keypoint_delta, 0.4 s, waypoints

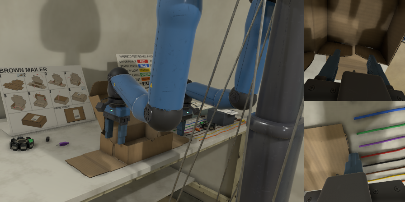R 176 452 1276, 0 100 1, 69 -1 72, 0. L -102 387 982, 0 100 -1, 72 0 -69, 61. Base. Camera 467, 2 23 97, 100 -9 0

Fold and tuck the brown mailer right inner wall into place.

R491471492495500495501501501 L500515499505500498498500504 B500500500
